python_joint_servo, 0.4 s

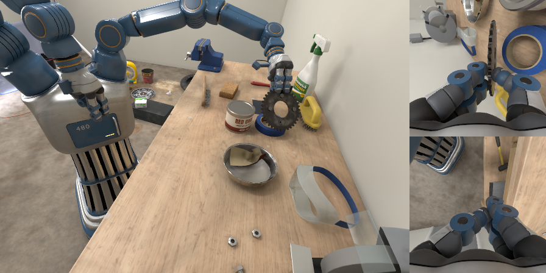R joints -43 25 -14 120 -16 36 4, 385 10 113, 13 11 -98, 78 61 17, 0, tips 0 9 107, 14 22 124, -16 21 124. L joints 64 50 39 49 17 57 -86, 584 566 153, 78 -38 -50, -45 22 -86, 2, tips 0 32 114, 14 6 111, -16 8 110. Torso joints 155. Camera 951 -3 447, -62 45 -65, 54 84 7
right.servo_j([-0.743, 0.442, -0.249, 2.098, -0.287, 0.632, 0.063])
right.gripper.move(0.000)
right.move_thumb(0.000, 0.009, 0.107)
right.move_index(0.014, 0.022, 0.124)
right.move_middle(-0.016, 0.021, 0.124)
left.servo_j([1.108, 0.874, 0.681, 0.860, 0.290, 0.989, -1.500])
left.gripper.move(0.002)
left.move_thumb(0.000, 0.032, 0.114)
left.move_index(0.014, 0.006, 0.111)
left.move_middle(-0.016, 0.008, 0.110)
torso.move(0.155)

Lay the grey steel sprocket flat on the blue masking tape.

right.servo_j([-0.743, 0.441, -0.249, 2.100, -0.288, 0.631, 0.062])
right.move_thumb(0.000, 0.010, 0.106)
right.move_index(0.013, 0.024, 0.124)
right.move_middle(-0.016, 0.024, 0.124)
left.servo_j([1.148, 0.870, 0.695, 0.896, 0.304, 0.982, -1.535])
left.gripper.move(0.000)
left.move_thumb(0.000, 0.019, 0.110)
left.move_index(0.015, 0.018, 0.100)
left.move_middle(-0.015, 0.013, 0.106)
